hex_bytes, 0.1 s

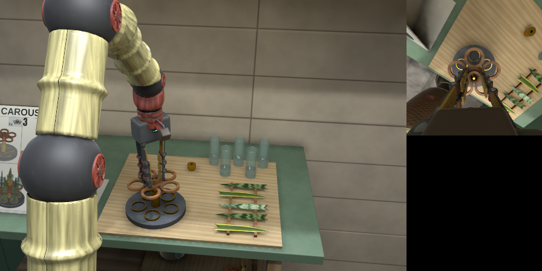R -127 681 990, 1 100 -1, 83 0 55, 31. Camera 1665, 0 49 87, 100 -1 0

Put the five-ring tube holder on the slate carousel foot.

8017FD813800800800FE3
